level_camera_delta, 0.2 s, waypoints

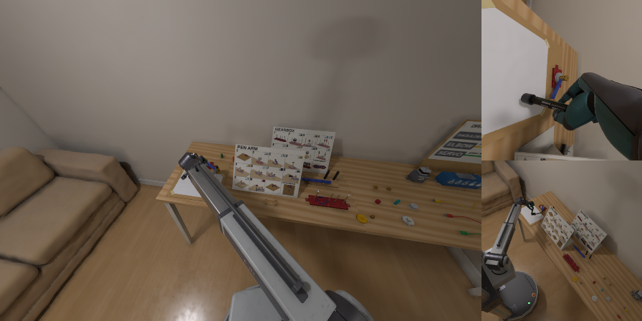R -212 715 678, 53 83 18, -52 15 84, 0, tips 16 35 122, 16 62 122, 7 33 70, -8 29 64, -17 31 57. Base. Camera 872, 0 68 73, 100 0 0

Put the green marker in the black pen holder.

R499505499500500500500t501509497i501491498m500500500r499499500l501500501 B500500500
